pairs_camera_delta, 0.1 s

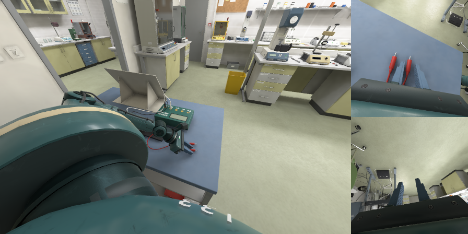R 601 242 96, 62 59 52, -4 -64 77, 32. L 77 169 610, 71 56 42, -5 64 -77, 26. Base. Head 46 40. Camera 536, 0 -77 -64

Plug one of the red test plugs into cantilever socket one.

R: position x=+0 y=+0 z=+1 rotation rx=-0.1 ry=+0.0 rz=+0.0 | L: position x=+0 y=+1 z=+4 rotation rx=+0.3 ry=-0.3 rz=+0.1 grip=-26 | base forward=+0 left=+0 turn_left=+0.0
